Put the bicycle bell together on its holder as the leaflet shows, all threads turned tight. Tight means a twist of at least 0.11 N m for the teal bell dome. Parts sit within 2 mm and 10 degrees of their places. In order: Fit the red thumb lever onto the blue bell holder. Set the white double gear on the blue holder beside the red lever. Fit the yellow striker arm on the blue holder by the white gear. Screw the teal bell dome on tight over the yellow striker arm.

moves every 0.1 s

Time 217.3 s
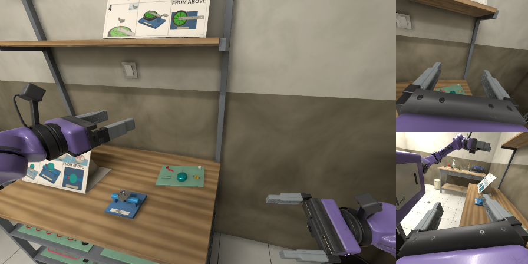C528 R541584301401507507505468595094e629608225 L448541345547507588588502453094e367568241 E498528

hold
R493500499500498500500
R482500498500494500500
R468499496500489500500
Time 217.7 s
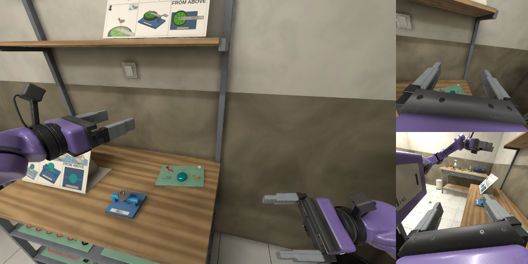C528 R537584301400507503501468595094e630606227 L448541345547507588588502453094e367568241 E498528

R457499495500485500500
R459500495500486500500
R470501497500490500500
R482501498500494500500
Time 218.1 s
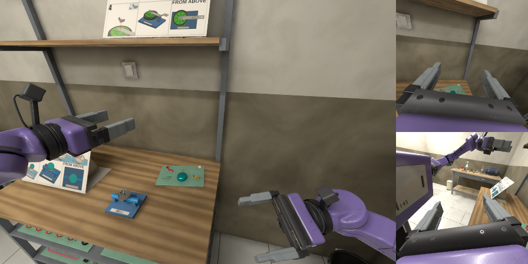C528 R525584299401507488486468594094e633588241 L448541345547507588588502453094e368568240 E498528

R488500499500496500500
R489500499500497500500e498477514
R489501499500497500500e498487514
R488500499500496500500e498497516
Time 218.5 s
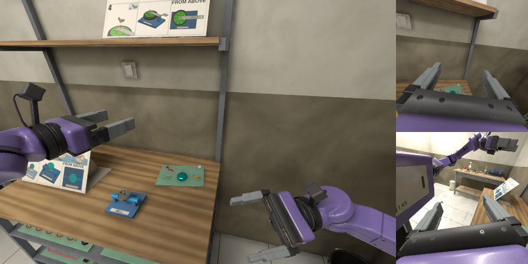C528 R521584299402507484482468593094e632579246 L448540345547507588588502453094e368568241 E498528

R486500498500495500500e496499520
R485500498500495501500e495500521
R488500498500496501500e496500516
Re498500508
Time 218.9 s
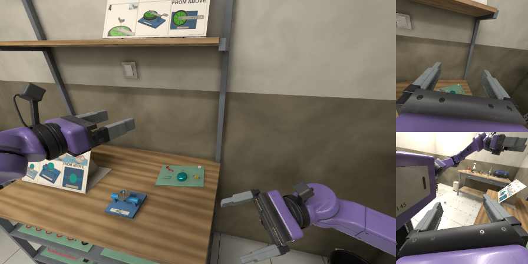C528 R516584298403507478477468592094e631578252 L448541345547507588588502453094e368568241 E498528

hold
hold
hold
R500500500
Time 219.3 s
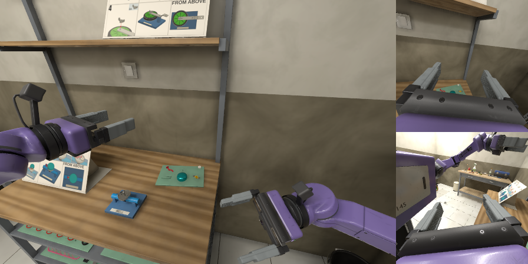C528 R516584298403507478477468592094e631579253 L448541345547507588588502453094e367568241 E498528

B501500506
B502500518
B504500533
L498500500 B506500546
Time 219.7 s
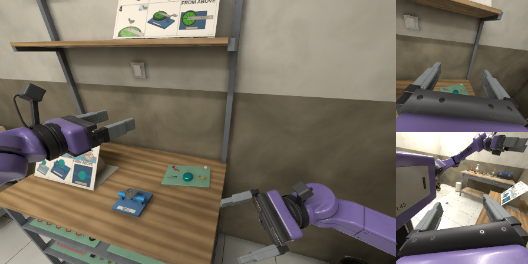C528 R516584298403507478477468592094e631579251 L448541345547507588588503453094e368568243 E498528

R498500500 B508500557
L498500500 B509501567
B509501575
R499500500 L499500499 B510501580
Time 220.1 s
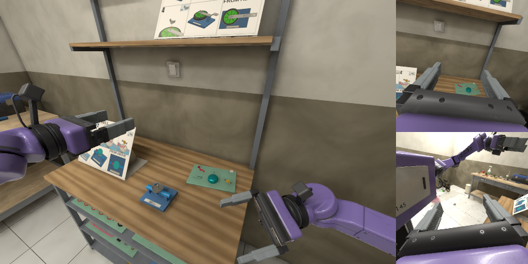C528 R516584298403507478477468592094e632578249 L447541345547507588588502453094e368568243 E498528

B510501583
L499500499 B511501584
B511501582
B510501578
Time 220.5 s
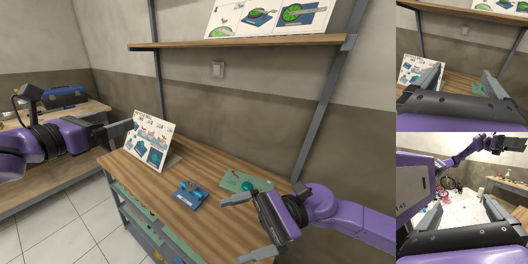C528 R516584298403507478477468592094e632578249 L447541345547507588588502453094e368568243 E498528

B509501572
B508501563
B507500552
B505500540
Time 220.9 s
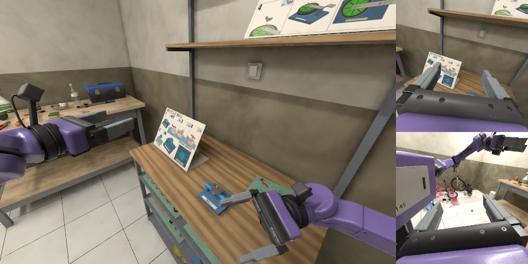C528 R516584298403507478477468592094e632578251 L447541345547507588588502453094e368568242 E498528

L502500501 B503500527
B502500514
R502499499 L502499500
L502499500
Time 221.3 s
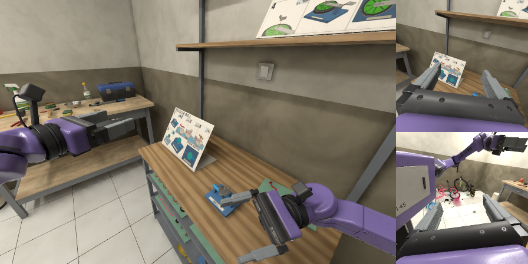C528 R516584298403507478477468592094e631578253 L448541345547507588588502453094e368568240 E498528

hold
hold
hold
E499501
E486511
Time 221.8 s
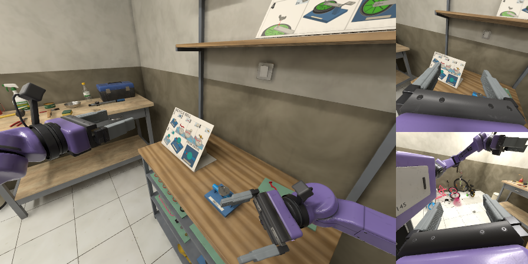C528 R516584298403507478477468592094e631579253 L448540345547507588588502453094e368568240 E498528

E460531
E430553
E412567
E416564
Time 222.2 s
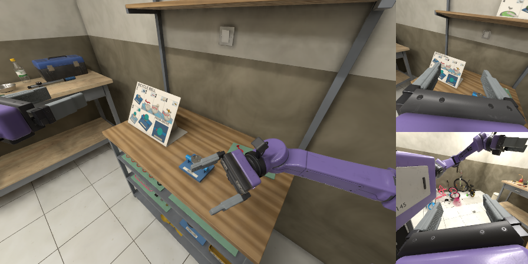C537 R501580301410507458458468585094e622575281 L424537332527507596596502473094e368564213 E486537

E442545
hold
hold
hold
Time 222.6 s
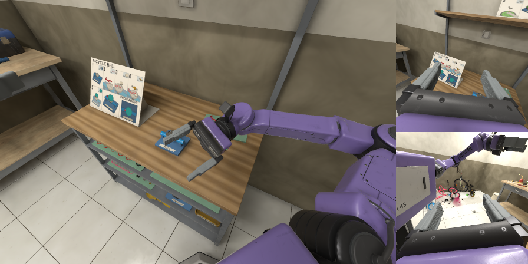C546 R486577301420507440442468575094e609572307 L404534316507507600600502493094e374561188 E475546

hold
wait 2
R501502507499503499500
R502506515498506497500
R504510528496512495500
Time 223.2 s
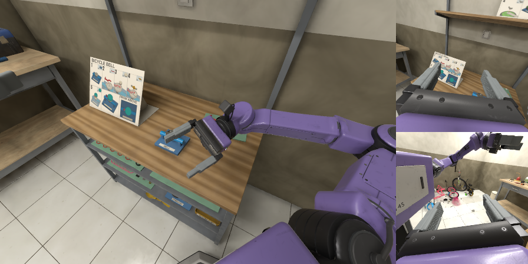C546 R486578303419507442443469576094e610572306 L404534316507507600600502493094e374561188 E475546

R506514537495516493500
R507517545494519491500
R507518548494520490500
R507518550493520490500
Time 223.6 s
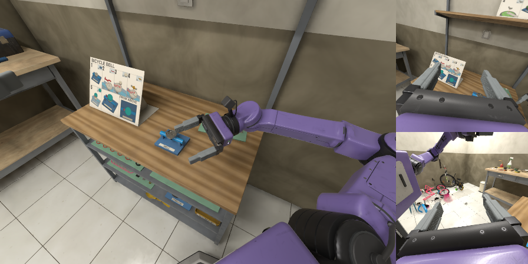C546 R488583317410512459457479588094e613575302 L404533316507507600600502493094e374561188 E475546

R507518550493521490500
R508519551493521491500
R509519550494521491500
R510520550494521490500
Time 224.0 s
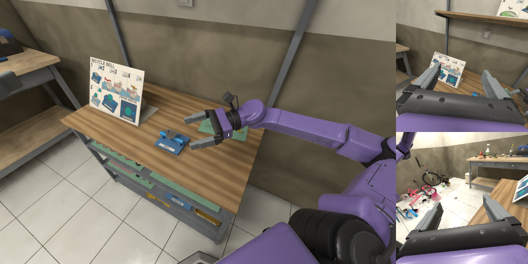C546 R490590335404520481479491597094e614576300 L404533316507507600600502493094e374561188 E475546

R510519550494521490500
R510519550493521490500
R510519549493521490500
R510520549493521490500
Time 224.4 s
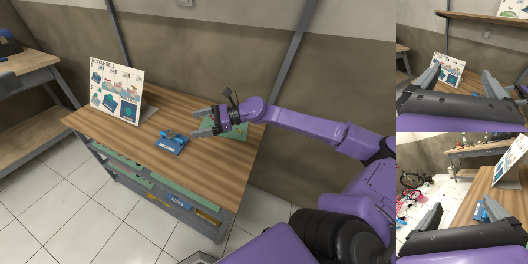C546 R494597354405532505506501600094e614576301 L404533316507507600600502493094e374561188 E475546

R510520549494521490500
R511520550494521490500
R511520549494521490500
R512520549493521490500
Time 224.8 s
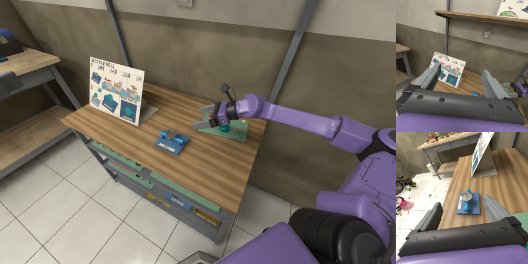C546 R498604371413544524530507595094e611573304 L404533316507507600600502493094e374561188 E475546

R512520549493521490500
R512520549493521490500
R512520548494522490500
R513519548494522490500
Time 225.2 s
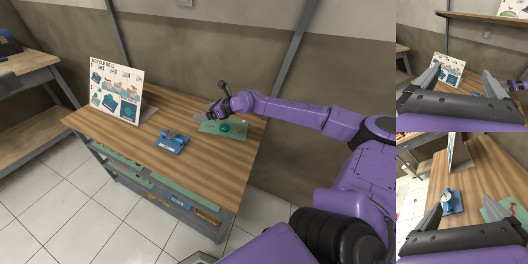C546 R502611388427556540554510584094e605568310 L404533316507507600600502493094e374561188 E475546

R513519548494521490500
R514519548494521490500
R514520548493521490500
R514520548493521489500
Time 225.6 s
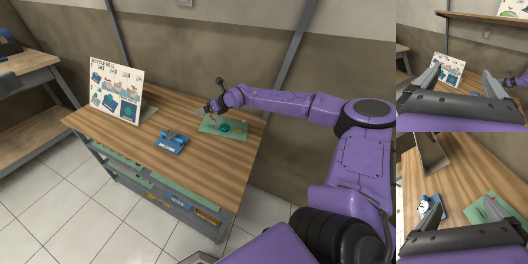C546 R507617404445566551573509567094e596562317 L404533316507507600600502493094e374561188 E475546

R514521548493521489500
R514523548494521489500
R514525547494521490500
R513526541495519491500
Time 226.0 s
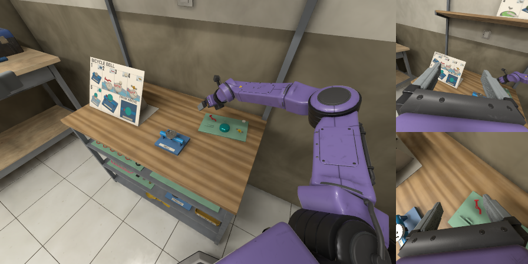C546 R511625421467576556588503547094e580559326 L404533316507507600600502493094e374561188 E475546

R510527533496515493500
R507527523497509495500
R504525515
R502517508
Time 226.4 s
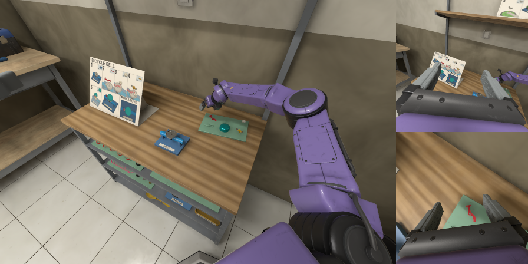C546 R514634429477580556593500537094e569563330 L404534316507507600600502493094e374561188 E475546

hold
hold
hold
hold
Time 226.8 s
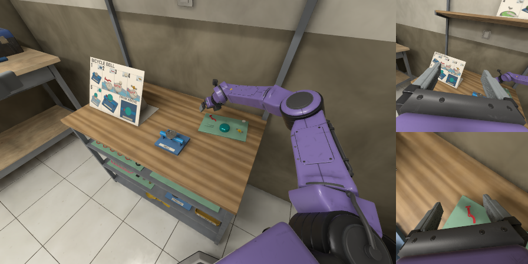C546 R514635430477580556593500537094e568565331 L404533316507507600600502493094e374561188 E475546

hold
R503509502500500500464
R506518505501500500460
R507524505500500500465
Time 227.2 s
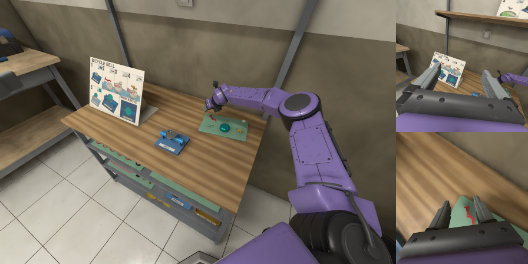C546 R515639431477579557593500537040e567566331 L404533316507507600600502493094e374561188 E475546

R505523505500499500482
R503520503
R502519501
R501517500
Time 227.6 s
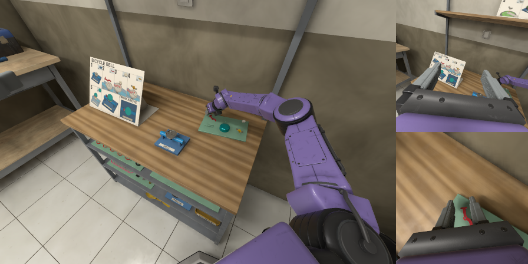C546 R516646431477580556592500538036e566571332 L404534316507507600600502493094e374561188 E475546

R501515500
R500510500
R500505500500500500497
hold
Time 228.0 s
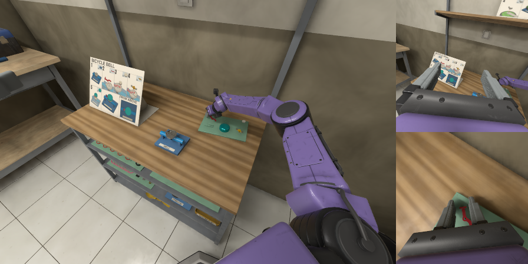C546 R516649432477579556592500538033e565573332 L404533316507507600600502493094e374561188 E475546

hold
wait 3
R500499500500500500490
R501498500500500500467
hold
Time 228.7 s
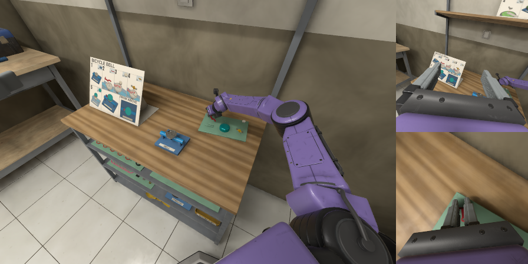C546 R516649431477579556592500538015e565573332 L404534316507507600600502493094e374561188 E475546

hold
R500499500
R500497500
R500489500
R498478499
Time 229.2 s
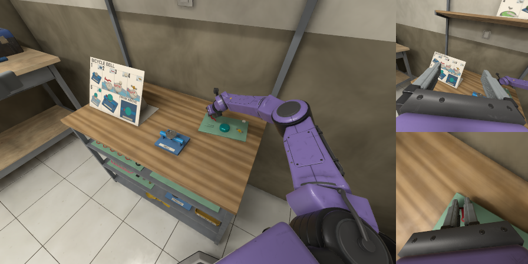C546 R516648432477579556592500538015e566573332 L404533316507507600600502493094e374561188 E475546

R489465492500497500500
R478459484500493500500
R464464473500488500500
R453474466500485500500
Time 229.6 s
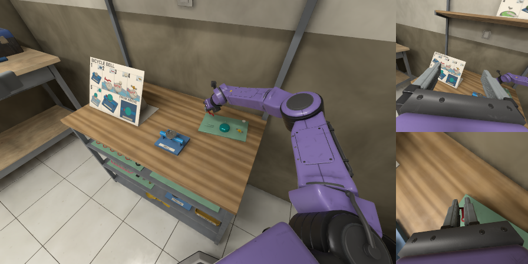C546 R510636427473579555590500544015e569565331 L404533316507507600600502493094e374561188 E475546

R447483461500483500500
R444486459500482500500
R445486459500482500500
R445486458499482500500
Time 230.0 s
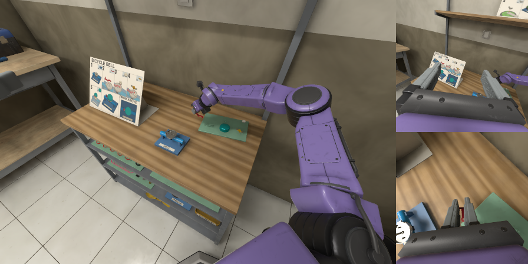C546 R492630413463579549579499561015e568560330 L404534316507507600600502493094e374561188 E475546

R445485458499482501500
R445486458499482501500
R446487459500482500500
R446487459500482500500
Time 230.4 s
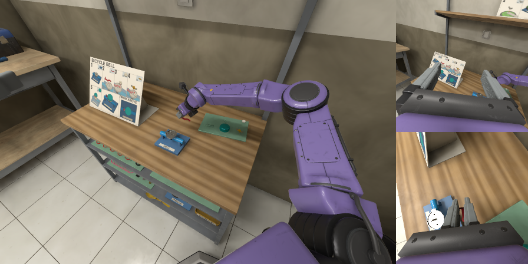C546 R473625399453579539564500577015e564558330 L404533316507507600600502493094e374561188 E475546

R449490461500483500500
R454496464500485500500
R467506474500489500500
R481513485500493501500
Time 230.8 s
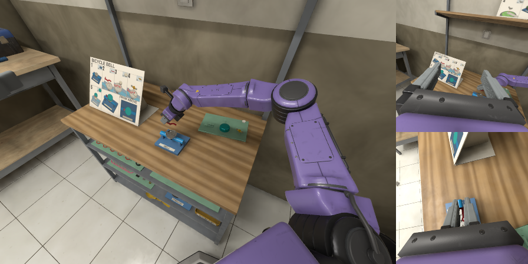C546 R457623386447579530549499587015e557557331 L404534316507507600600502493094e374561188 E475546

R493512494
R498507498
hold
hold
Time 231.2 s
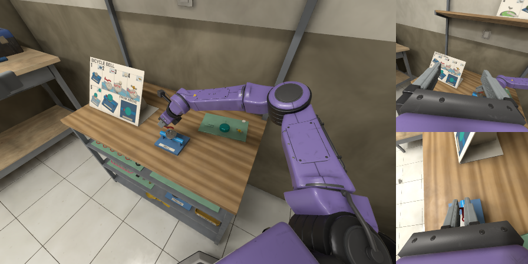C546 R455626385446579529547500589015e556559331 L404533316507507600600502493094e374561188 E475546

hold
hold
hold
R500502501
R499504501
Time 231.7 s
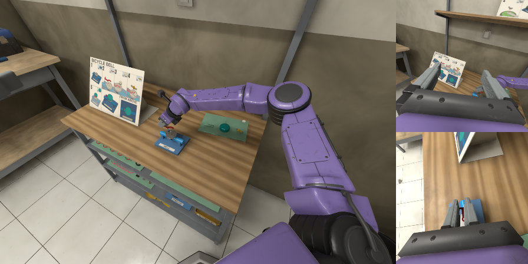C546 R455626385446579529547500588015e556559331 L404533316507507600600502493094e374561188 E475546

R499507500
R499507500
R500507500
R500507500
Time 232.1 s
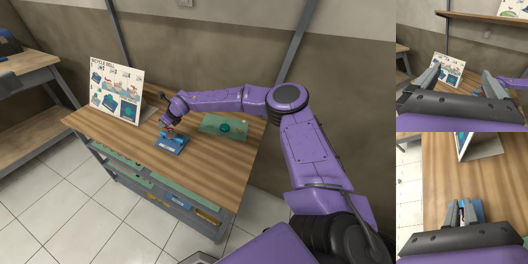C546 R455628385446579529547500588015e555560331 L404534316507507600600502493094e374561188 E475546

R500507500
R500507500
R500507501
R501507500
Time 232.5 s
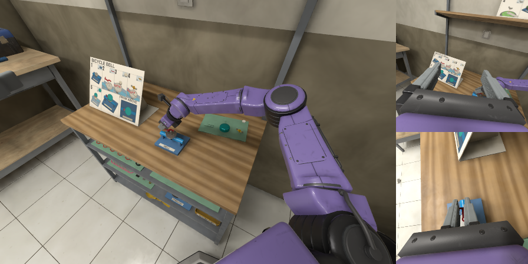C546 R455631385446579529547500588015e555561332 L404534316507507600600502493094e374561188 E475546

R501506500
R501505500
R500504500
R500504500
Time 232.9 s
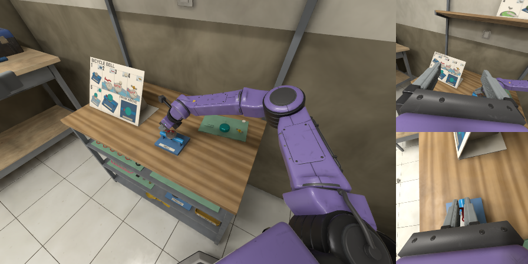C546 R455633385446579529547500588015e555562332 L404533316507507600600502493094e374561188 E475546

R500504500
R500503500
R500503500
R500503500
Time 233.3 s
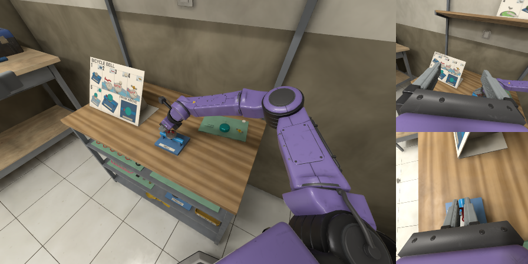C546 R455634385446579529547500588015e554563332 L404534316507507600600502493094e374561188 E475546

R500503500
R500503500
hold
hold
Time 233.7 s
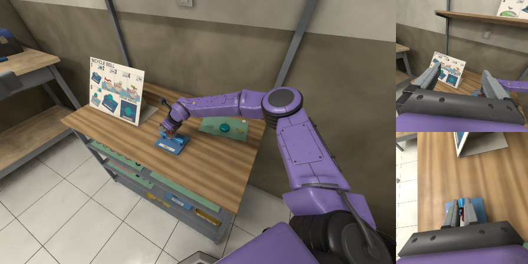C546 R455636385446579529547500588015e554563332 L404534316507507600600502493094e374561188 E475546

hold
R500500500500500500510
hold
hold
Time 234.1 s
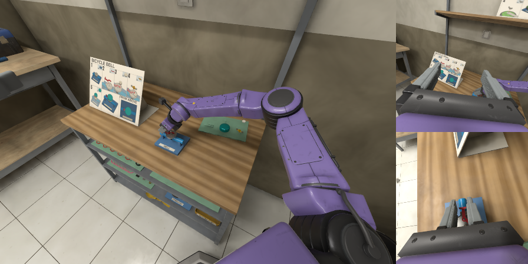C546 R455636385446579529547500588025e554563332 L404534316507507600600502493094e374561188 E475546

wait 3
R500485499
R503471500500501500503
R515461505500504500500
R532467510499508499503
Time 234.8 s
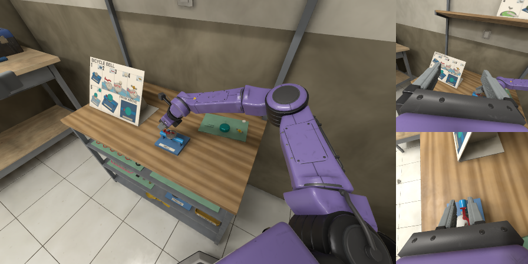C546 R456628385446579530548500588028e557560331 L404534316507507600600502493094e374561188 E475546

R549481515499512499500
R560494519499515500504e538487490
R566504521500517500500
R567506521500517500503
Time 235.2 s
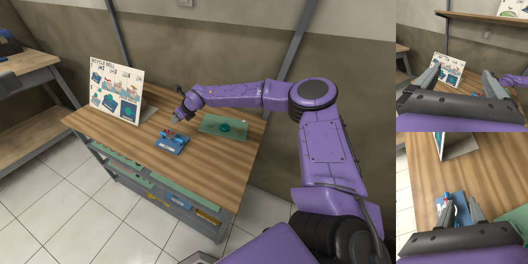C546 R474624391452579537561500579035e569555328 L404533316507507600600502493094e374561188 E475546

R566507521500517499500
R566507521499517499504
R567507521499517499500
R567507521500517500503
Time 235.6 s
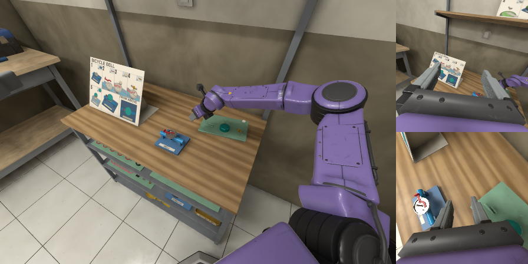C546 R497626399460580546576500565042e581555324 L404533316507507600600502493094e374561188 E475546

R567507520500517500500
R567507520500517500504
R567506520500518499500
R567507520499518499504
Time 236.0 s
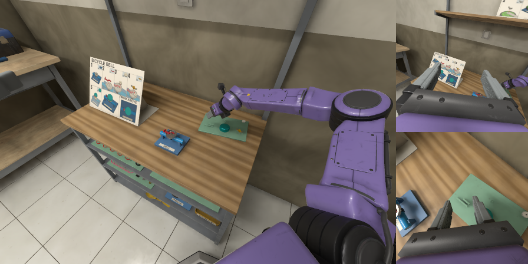C546 R520628406470579553588501548049e592558319 L404533316507507600600502493094e374561188 E475546

R567506520500517499500
R568507520500517499503
R567507520500516499500
R566510519500516499500
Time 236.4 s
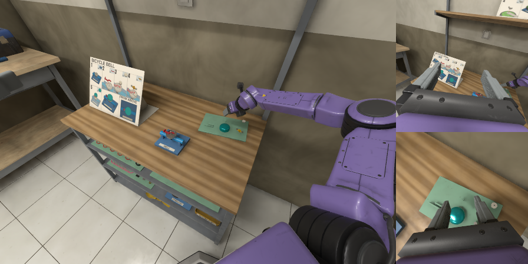C546 R544630413482580558596500529056e598561315 L404533316507507600600502493094e374561188 E475546

R558515517500514500500
R549521513500512500500
R534524509500508500500
R521523506500504499503
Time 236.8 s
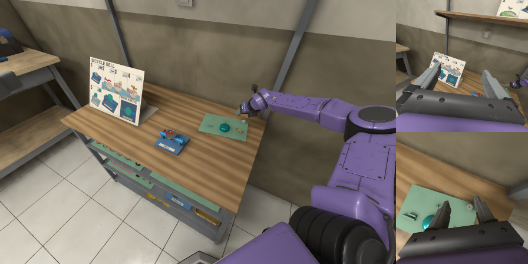C546 R562637418491580559599501515056e601565314 L404533316507507600600502493094e374561188 E475546

R509516503
hold
R500501500500500500500
hold
